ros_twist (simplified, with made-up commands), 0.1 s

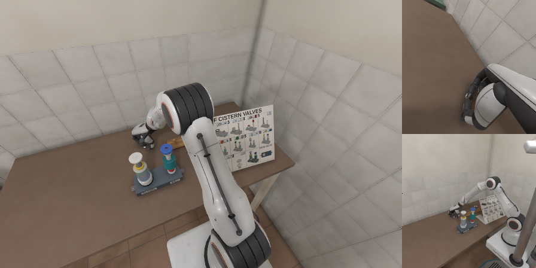R 714 179 -2, 0 0 -100, 77 63 0, 7, tips 24 45 154, 25 85 156, 9 62 94, -14 58 84, -30 57 76. Base. Camera 17 125 737, 64 -28 -71, -40 -92 0

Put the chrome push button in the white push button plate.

twist: {linear: {x: 0.000, y: 0.000, z: 0.000}, angular: {x: 0.00, y: 0.00, z: 0.00}}
gripper: {position: 0.000}
thumb: {thumb_x: 0.000, thumb_y: 0.000, thumb_z: 0.000}
index: {index_x: 0.000, index_y: 0.000, index_z: 0.000}
middle: {middle_x: 0.000, middle_y: 0.005, middle_z: -0.014}
ring: {ring_x: 0.000, ring_y: 0.000, ring_z: 0.000}
little: {little_x: -0.003, little_y: 0.005, little_z: -0.010}
cmd_vel: {linear: {x: 0.000, y: 0.000}, angular: {z: 0.00}}
